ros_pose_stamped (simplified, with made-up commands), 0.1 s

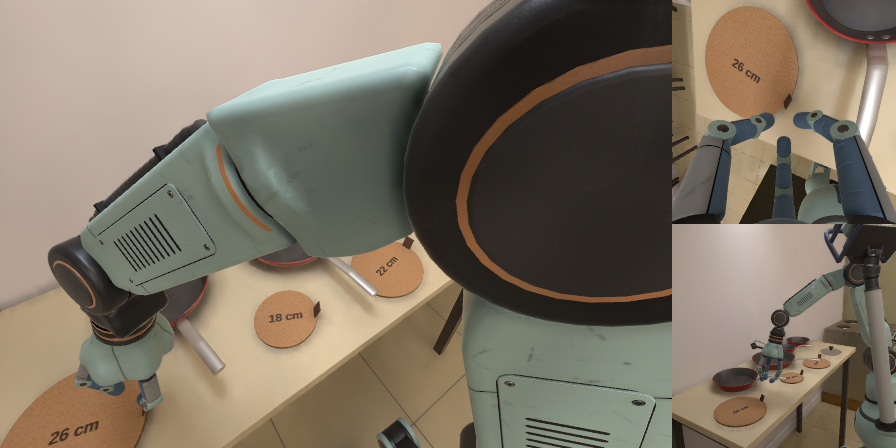R 342 298 104, 9 31 -95, -27 -91 -32, 27, tips 0 -21 146, 19 10 146, -19 11 147. Base. Camera 47 162 571, 59 -42 -69, -58 -81 0
pose: {position: {x: 0.3421, y: 0.2979, z: 0.1045}, orientation: {x: -0.977, y: 0.143, z: -0.024, w: 0.160}}
gripper: {position: 0.0267}
thumb: {thumb_x: 0.0000, thumb_y: -0.0212, thumb_z: 0.1465}
index: {index_x: 0.0187, index_y: 0.0103, index_z: 0.1460}
middle: {middle_x: -0.0187, middle_y: 0.0106, middle_z: 0.1469}
base: {forward: 0.0000, left: 0.0000, turn_left: 0.000}

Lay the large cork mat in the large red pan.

pose: {position: {x: 0.3462, y: 0.2999, z: 0.0774}, orientation: {x: -0.976, y: 0.147, z: -0.028, w: 0.158}}
gripper: {position: 0.0270}
thumb: {thumb_x: 0.0000, thumb_y: -0.0213, thumb_z: 0.1465}
index: {index_x: 0.0190, index_y: 0.0104, index_z: 0.1461}
middle: {middle_x: -0.0190, middle_y: 0.0107, middle_z: 0.1470}
